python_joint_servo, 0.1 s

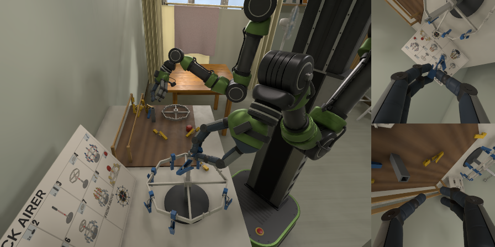R joints 57 -2 121 21 -85 -124, 425 -475 164, 65 42 -63, -12 88 46, 28, tips 0 -23 145, 12 22 147, -12 22 146. L joints -11 28 116 -11 -110 -76, 652 68 343, 54 -57 -62, 23 81 -54, 2, tips 0 11 145, 12 -11 147, -12 -5 145. Torso joints 640. Base. Camera 899 302 662, -53 -61 -58, -77 64 3
right.servo_j([0.988, -0.034, 2.109, 0.362, -1.492, -2.165])
right.gripper.move(0.028)
right.move_thumb(0.000, -0.023, 0.145)
right.move_index(0.012, 0.022, 0.147)
right.move_middle(-0.012, 0.022, 0.146)
left.servo_j([-0.186, 0.481, 2.028, -0.194, -1.922, -1.334])
left.gripper.move(0.002)
left.move_thumb(0.000, 0.011, 0.145)
left.move_index(0.012, -0.011, 0.147)
left.move_middle(-0.012, -0.005, 0.145)
torso.move(0.640)
base.move(0.000, 0.000, 0.000)

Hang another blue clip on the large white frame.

right.servo_j([0.972, -0.022, 2.098, 0.231, -1.387, -2.432])
right.gripper.move(0.027)
right.move_middle(-0.012, 0.021, 0.146)
left.servo_j([-0.220, 0.454, 1.952, -0.448, -1.846, -1.562])
left.gripper.move(0.000)
left.move_thumb(0.000, 0.007, 0.143)
left.move_index(0.012, -0.002, 0.143)
left.move_middle(-0.012, -0.004, 0.144)
